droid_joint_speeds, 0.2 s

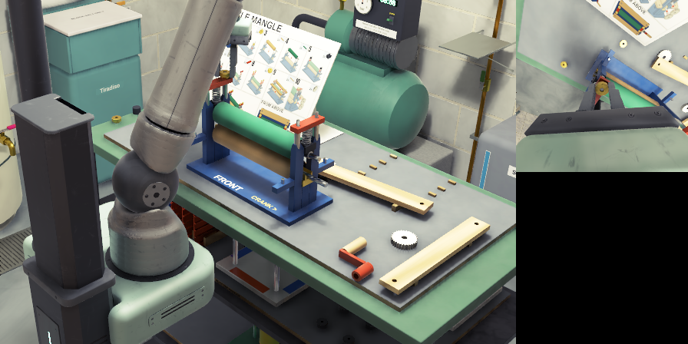R joints 17 24 62 100 -22 70 14, 448 240 240, -1 0 -100, 59 -81 -1, 23. Torso joints 526. Base. Camera -645 -963 904, 62 61 -50, 71 -70 2

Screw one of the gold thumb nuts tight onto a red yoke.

[-0.21, -0.11, -0.30, -0.01, 0.13, -0.02, 0.93, 1.00, 0.000, 0.000, 0.000, 0.00]
